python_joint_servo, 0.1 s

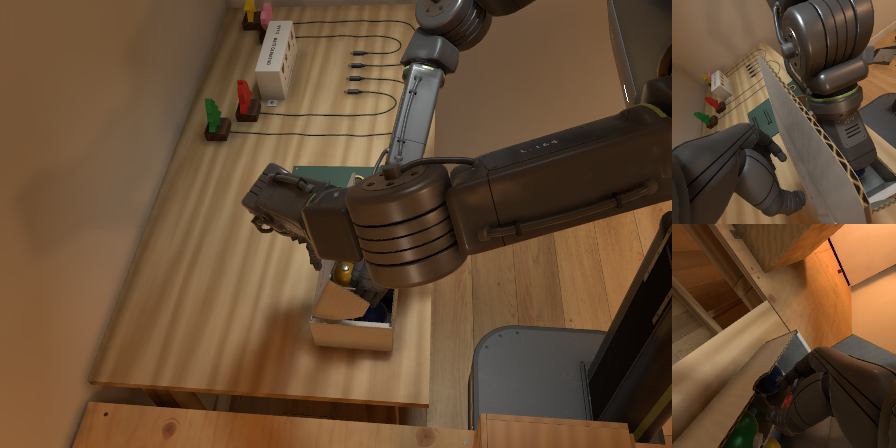R joints 55 8 -107 72 44 -33 -3, 440 75 70, 26 -19 -95, 7 98 -18, 12, tips 12 22 104, 13 57 105, 5 37 62, -8 34 55, -18 33 50. L joints 84 22 -122 71 121 -43 -51, 518 88 187, -12 25 -96, -6 96 26, 25, tips 12 -13 104, 12 -66 105, 5 -37 62, -8 -34 56, -18 -33 50. Torso joints 933. Base. Camera 344 646 983, 15 -61 -78, -99 -12 -10
right.servo_j([0.963, 0.141, -1.871, 1.263, 0.762, -0.583, -0.060])
right.gripper.move(0.012)
right.move_thumb(0.012, 0.022, 0.104)
right.move_index(0.013, 0.057, 0.105)
right.move_middle(0.005, 0.037, 0.062)
right.move_ring(-0.008, 0.034, 0.055)
right.move_little(-0.018, 0.033, 0.050)
left.servo_j([1.460, 0.378, -2.135, 1.235, 2.118, -0.755, -0.897])
left.gripper.move(0.025)
left.move_thumb(0.012, -0.013, 0.104)
left.move_index(0.012, -0.066, 0.105)
left.move_middle(0.005, -0.037, 0.062)
left.move_ring(-0.008, -0.034, 0.056)
left.move_little(-0.018, -0.033, 0.050)
torso.move(0.933)
base.move(0.000, 0.000, 0.000)

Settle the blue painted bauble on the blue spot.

right.servo_j([0.960, 0.134, -1.869, 1.261, 0.757, -0.588, -0.056])
right.move_thumb(0.012, 0.022, 0.105)
right.move_index(0.013, 0.056, 0.105)
right.move_little(-0.018, 0.033, 0.049)
left.move_middle(0.005, -0.037, 0.063)
left.move_little(-0.018, -0.033, 0.049)
